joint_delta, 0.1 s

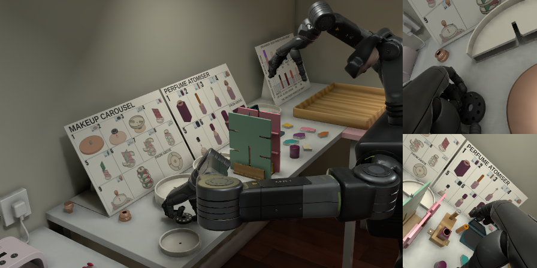R joints 139 55 -82 103 -89 98 -132, 486 -255 1104, 0 0 -100, 100 0 0, 96, tips 15 -12 123, 21 106 124, 4 106 125, -13 107 122, -28 104 102. L joints 107 45 -104 104 53 -73 85, 596 215 780, 1 0 -100, -96 -29 -1, 35, tips 15 -12 110, 15 -81 111, 6 -43 74, -10 -40 66, -21 -39 60. Torso joints 149. Base. Camera -147 1146 1524, 54 -76 -37, -83 -56 -6

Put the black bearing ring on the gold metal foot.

R500499500499500500500500 L493501496501487504507493t502494497i501505497m500500500r500500500l500500500
